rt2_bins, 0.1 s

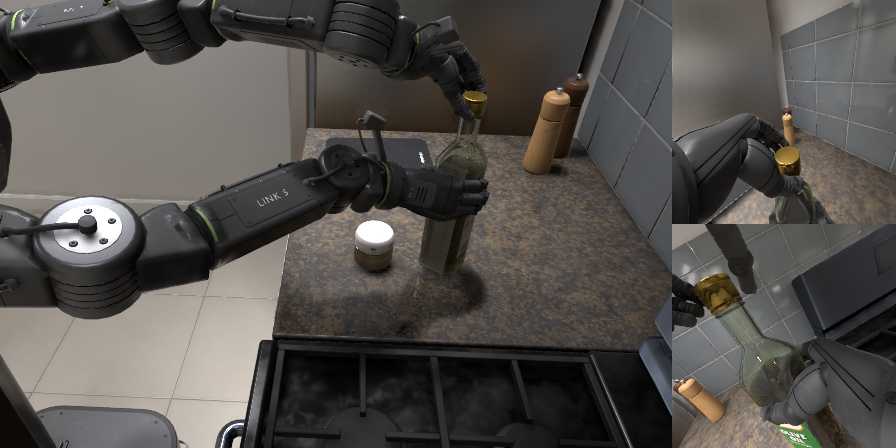R 777 108 162, 53 77 -34, 83 -56 1, 55, tips 14 6 105, 19 74 105, 5 74 105, -9 74 102, -22 74 92. L 773 104 284, 61 -5 -79, -35 -91 -21, 40, tips 13 -13 105, 17 -65 105, 3 -66 105, -10 -66 102, -23 -68 91. Camera 612 -521 570, -1 78 -62, 100 4 2

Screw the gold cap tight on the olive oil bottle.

0 128 128 128 128 128 128 129 128 128 128 128 128 128 128 128 128 128 128 128 128 128 128 128 128 128 128 128 127 181 128 125 128 128 131 128 128 132 128 128 132 128 128 129 128
